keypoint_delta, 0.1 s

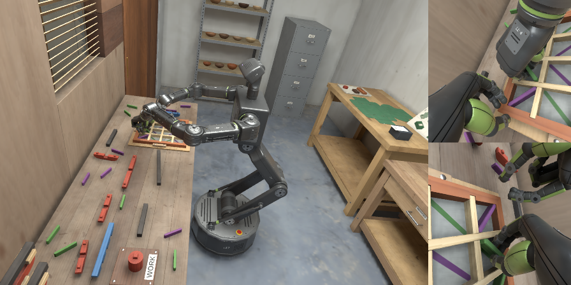R -300 939 1502, -24 94 24, -68 2 -74, 6, tips 15 35 125, 24 57 126, 7 56 126, -10 42 57, -22 41 53. L -300 889 1390, 1 100 1, 72 -1 -69, 17, tips 15 -31 125, 24 -63 125, 7 -62 125, -10 -40 66, -21 -39 59. Base. Camera 984, 8 54 83, 99 -14 0

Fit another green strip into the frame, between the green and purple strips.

R495508505504504488512503497t501509497i499495499m499494497r500499500l500500500 L500500500497500503504500496t500500500i500500500m500500500r500500500l500500500 B500500500
